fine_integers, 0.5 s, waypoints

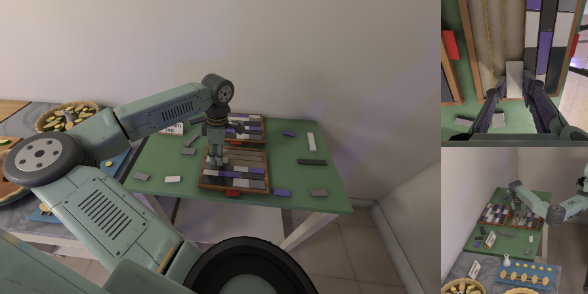R 580 181 837, -12 -4 -99, -96 -26 13, 30. Base. Head 22 48. Camera 229 29 1314, 62 25 -74, 37 -93 0
58037,18097,83673,24097,-18451,-1172,3042,0,0,0,3770,8382

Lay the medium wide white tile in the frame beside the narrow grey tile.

58094,18219,83453,24096,-18454,-1169,4058,-15,12,1,3760,8381
